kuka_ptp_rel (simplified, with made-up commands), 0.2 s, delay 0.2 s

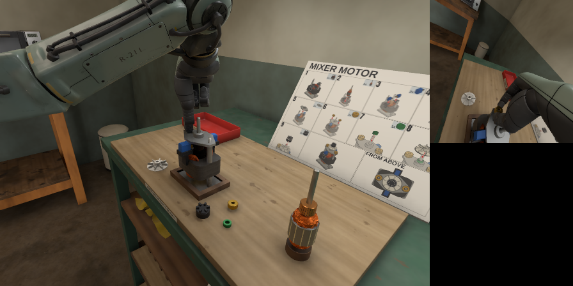R joints -3 27 89 37 -103 -64, 621 158 156, 0 0 -100, 17 99 0, 5, tips 21 39 148, 21 72 150, 9 54 76, -14 52 67. Torso joints 726. Camera 524 -346 350, 27 86 -43, 96 -29 2

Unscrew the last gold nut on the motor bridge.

PTP_REL {A1 0.01, A2 0.15, A3 -0.23, A4 0.12, A5 -0.19, A6 -0.48}
GRIP(6.5)
SET_thumb({thumb_x 0.0, thumb_y -3.0, thumb_z 0.5})
SET_index({index_x -0.5, index_y 3.5, index_z 0.5})
